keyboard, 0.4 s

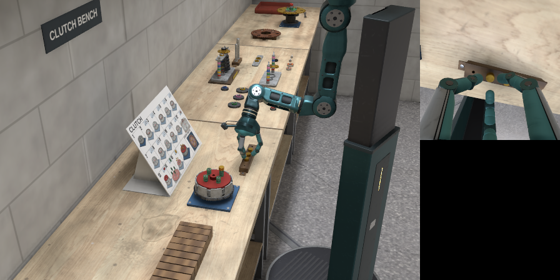R 132 995 1747, 0 100 0, 51 0 86, 32, tips 0 -24 152, 21 12 153, -21 12 153. Base. Camera 1905, -1 47 88, 100 2 0

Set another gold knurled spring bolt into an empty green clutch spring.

> a1 f8 x7 thumb 0 3 0 index -4 -3 0 middle 5 -3 0
